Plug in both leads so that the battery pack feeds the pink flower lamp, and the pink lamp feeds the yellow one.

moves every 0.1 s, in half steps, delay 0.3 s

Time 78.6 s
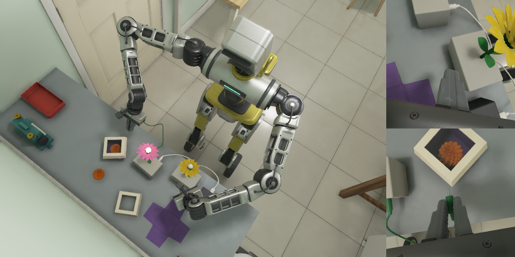C566 R445806382477592469415497553010e445728466 L504802311475582552590500543000e585753309

R607510474502478496500
R605512470500482498500e484508403
R605512468498488498500
R603512464496492498500
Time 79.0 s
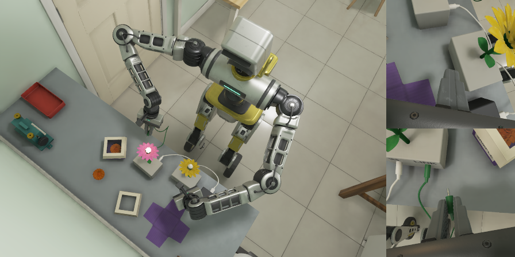C566 R467808378488594468405499532010e442728456 L504801311475582552590500543000e585753309

R601512462492498498500
R598512460490504498500e527548381
R596514456486512497500e537556386
R590514454482520495500e548564400
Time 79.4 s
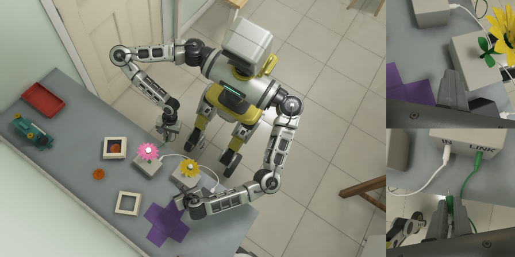C566 R489810370492593465403500525010e440732433 L504801311475582552590500543000e585753309

R574512459480526493500
R557508464480530493500
R547508466480530493500
R545508468480530493500
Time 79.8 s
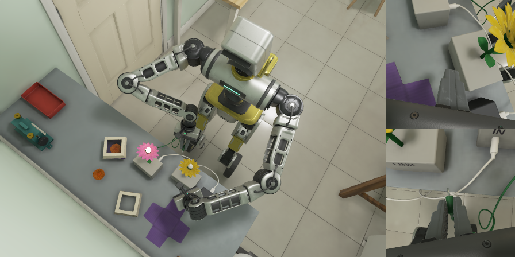C566 R509813361490589456406506534010e447744409 L504801311475582552590500543000e585753309

R541514466480526493500e548540460
R535520465484522495500e544510448
R523526467492512496500e534496457
R511528472e521496475
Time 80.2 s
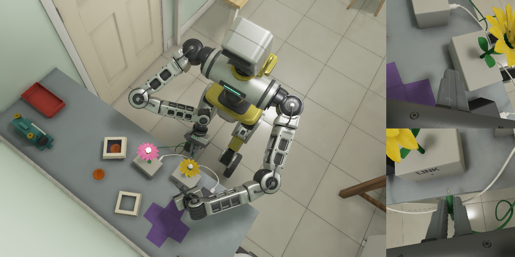C566 R520815354483583446417517553010e458757400 L504801311475582552590500543000e585753309

R503520484e508498490
hold
hold
hold
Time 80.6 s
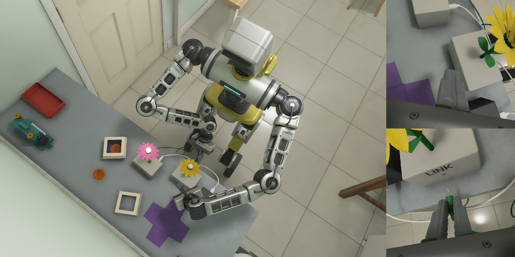C566 R524820347481580443422522558010e465759391 L504801311475582552590500543000e585753309

hold
hold
L496520504
L494542510
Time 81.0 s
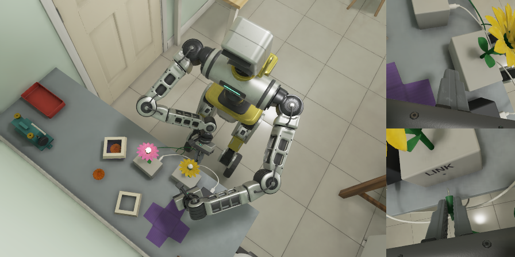C566 R524821347481580443421522558010e465759391 L504801311475582552590500543000e585753309

L493562518
R500500498 L491570520
R494500488498500500500 L491570522
R485500479 L495558520500498500500
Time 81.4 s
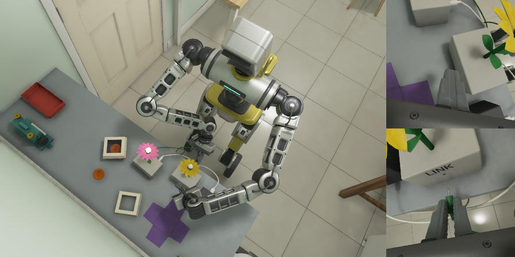C566 R524821347481580443421522558010e465759391 L503807313476582552590500543000e584755310

R483500479 L501536518
R487500482 L505518514
R492500488
R494500490
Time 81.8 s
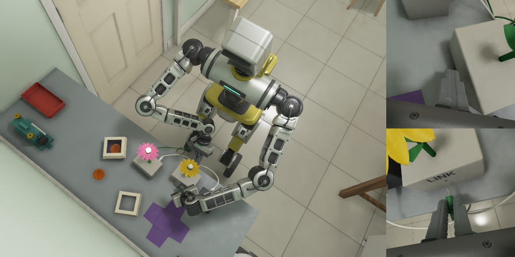C566 R522821344481580443421523557010e465758391 L502821317475582552590500544000e582761314

R494500492 L500500500
R494500492
hold
hold
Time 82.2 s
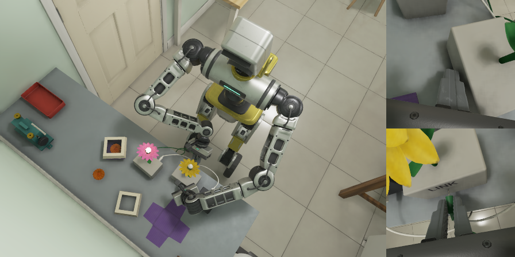C566 R520821342481580443421523557010e464757391 L502822319475582552590500544000e583763314

R498500496
hold
R498500496
R494500492 L500500502
R492498488 L502500506502502500500
R487498484498502502500 L504502510
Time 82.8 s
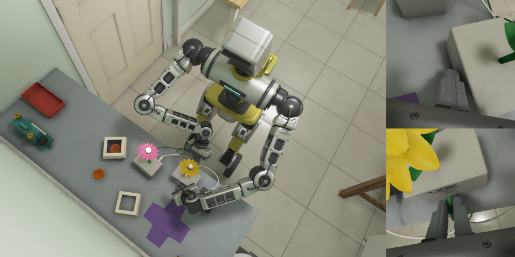C566 R520821341481580443421523557010e463756391 L503822319475582552590500544000e583763314

R485496481494502504500 L507504514504502498500
R483496479492502504500 L509504520506504496500
R483494481492502504500 L511506524
hold
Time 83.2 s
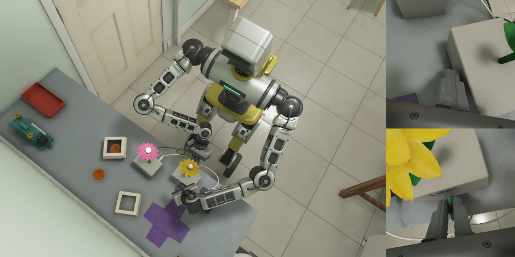C566 R519821340481580443421523558010e463756392 L503822319475582552590500544000e583763314

hold
R487496486496502504500 L507504516
R494498492500502500500e500492496 L504502510504504498500
R498500496 L502502504500502500500
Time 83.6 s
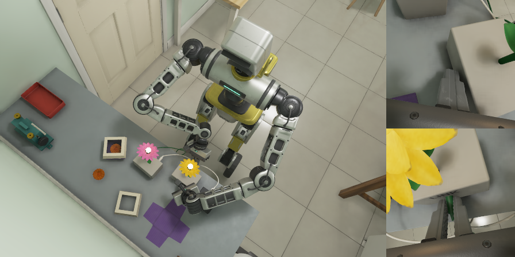C566 R518821339482580442421523557011e463756392 L503822319474582551590500545000e583763314

R500500500 L500500500
R502500502498500502500 L500500498
R502500504
R504500506
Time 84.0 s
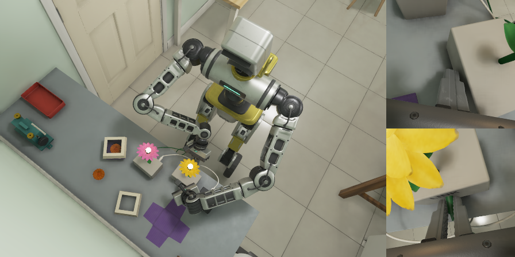C566 R518821339482580443422523558010e463755391 L502822319474582551590500544000e583763314

hold
hold
R504500504502500498517
hold
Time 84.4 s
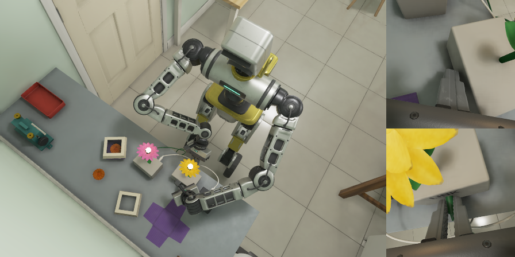C566 R518821339481579442421523558010e463756391 L502822319475582552590500544000e583762314

R502500504
hold
R500490508 L498496498
R505474520 L498488490
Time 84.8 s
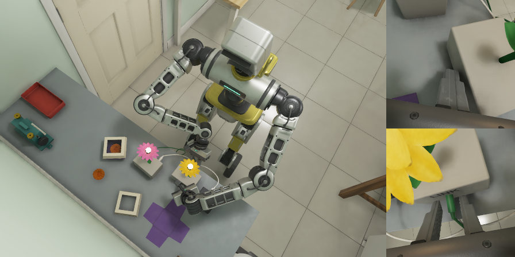C566 R519821340481580443422523558028e463756391 L502822319475582552590500544000e582762314

R505460532502496502500 L499468484
R502452542506490504500 L503444478
R492456548512482506539e472458509 L507426472
R480468547518476505500e467448517 L511416468
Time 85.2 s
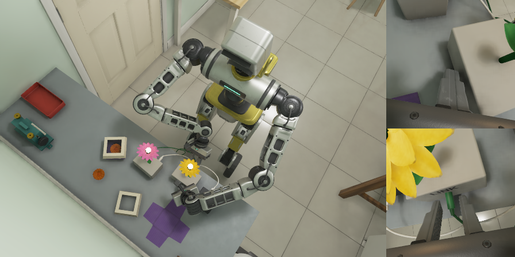C566 R519818342481580443422523558027e462755392 L502821318475582552590500543000e582762314

R474478545520472507500 L512416459500500500540
R472480545522470507500 L514420451500500500540
R472480545522470507500 L518428445500500500540
R472480543522470507500 L516434441500500500533
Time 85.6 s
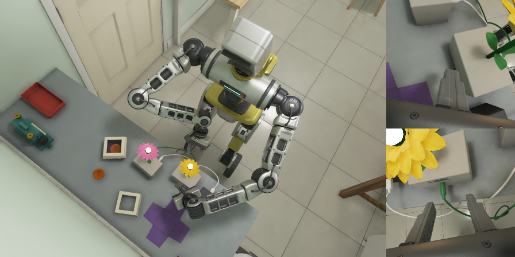C566 R518809351485584448414516549063e457747394 L503806312475582552590500544000e584755310

R475484537518474507500 L514446447
R481486529514480505500e487464521 L509460464
R489492518508488504500e490474512 L505476480
L502490492
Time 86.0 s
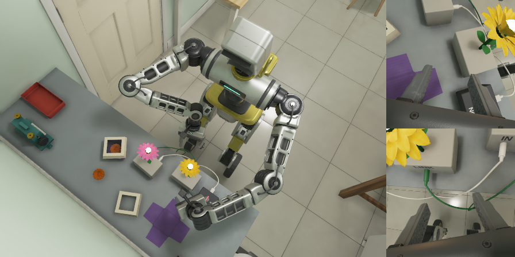C566 R512805361491591459405504530066e449736402 L507790301475582552590500544067e584746307

hold
L500502500
hold
hold
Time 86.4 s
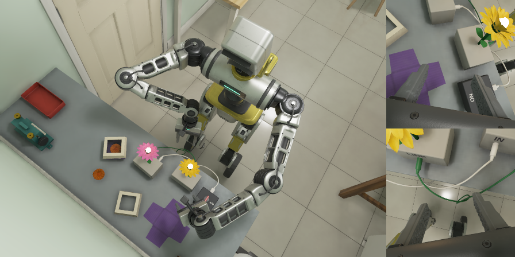C566 R509803365493593464402500520066e447731405 L508784295475582552590500544066e582742307

hold
R498500498
hold
hold
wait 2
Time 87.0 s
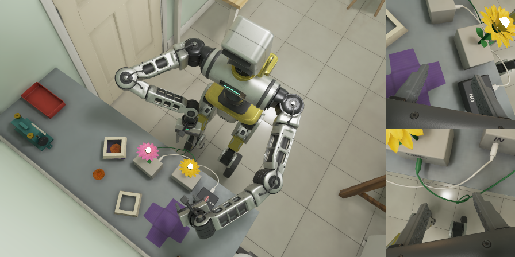C566 R509803365492593464402500521066e447731405 L508785295475582552590500544066e582742307

hold
hold
hold
hold
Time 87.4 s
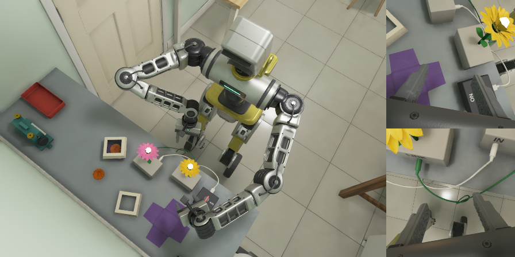C566 R509803365492593464402500521066e447731405 L508785295475582552590500544066e582742307

hold
hold
hold
hold
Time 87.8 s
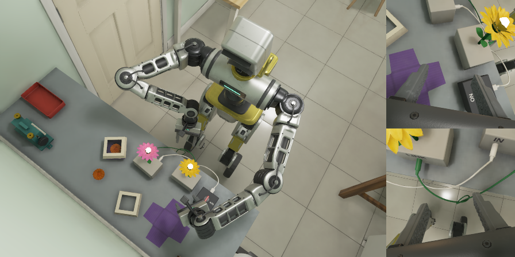C566 R509803365492593464402500521066e447731405 L508785295475582552590500544066e582742307

done
